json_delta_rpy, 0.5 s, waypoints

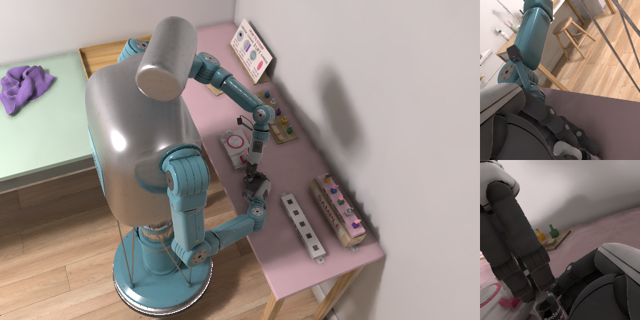R 371 -40 818, -13 92 -38, 99 14 0, 20, tips 16 28 124, 24 62 126, 7 63 125. L 369 -35 861, -4 -4 -100, 49 87 -6, 7, tips 15 -35 124, 24 -56 126, 6 -57 124. Base. Camera -157 -846 2213, 30 51 -80, 91 -40 9

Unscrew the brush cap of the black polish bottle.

{"right": {"position": {"x": -0.4, "y": 0.0, "z": -1.0}, "rotation": {"roll": -0.1, "pitch": 0.1, "yaw": 0.0}, "grip": 0.06, "thumb": {"thumb_x": 1.7, "thumb_y": 18.9, "thumb_z": -5.8}, "index": {"index_x": -2.3, "index_y": -11.1, "index_z": -3.4}, "middle": {"middle_x": -1.2, "middle_y": -9.2, "middle_z": -4.2}}, "left": {"rotation": {"roll": -0.6, "pitch": 0.2, "yaw": 52.2}, "grip": 0.00, "thumb": {"thumb_x": 3.0, "thumb_y": -15.9, "thumb_z": -5.0}, "index": {"index_x": -2.0, "index_y": 9.9, "index_z": -3.0}, "middle": {"middle_x": -0.9, "middle_y": 7.9, "middle_z": -3.0}}, "base": {"forward": -0.1, "left": 0.0, "turn_left": 0.0}}
